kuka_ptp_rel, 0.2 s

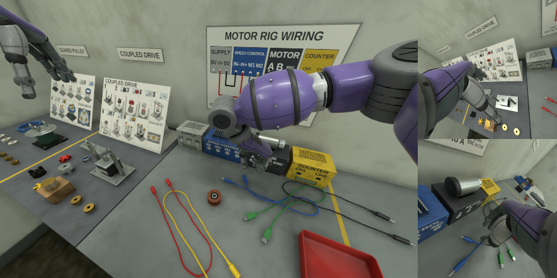R joints 138 32 -119 103 -85 105 -13, 474 -213 96, 0 0 -100, -23 -97 0, 24, tips 15 27 125, 24 66 125, 6 66 125, -10 40 66. L joints 119 45 -40 95 65 -112 35, 543 251 363, 0 0 -100, -100 0 0, 96, tips 15 12 123, 21 -106 124, 4 -106 125, -13 -107 122. Torso joints 399. Base. Camera 183 -16 444, 79 -15 -59, -18 -98 0

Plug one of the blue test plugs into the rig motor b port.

R: PTP_REL {A1 -0.64, A2 -0.21, A3 -0.42, A4 0.93, A5 -2.24, A6 -1.15, A7 -1.87}
R: GRIP(24.1)
